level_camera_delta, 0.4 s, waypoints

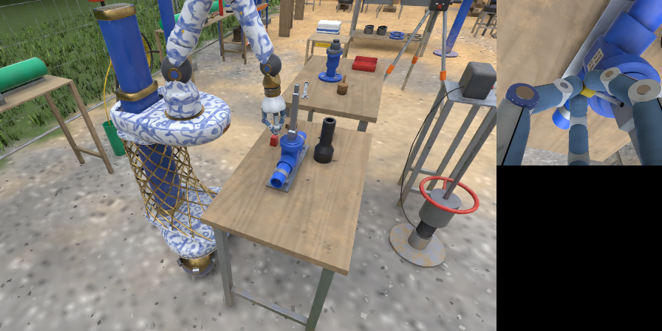R 93 574 911, 10 99 -4, 92 -11 -38, 6, tips 0 -5 145, 13 7 146, -11 5 146. Base. Camera 1433, -1 64 77, 100 2 0

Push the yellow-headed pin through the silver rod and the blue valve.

R499499500500500500494t500502499i491498496m508498496 B500500500
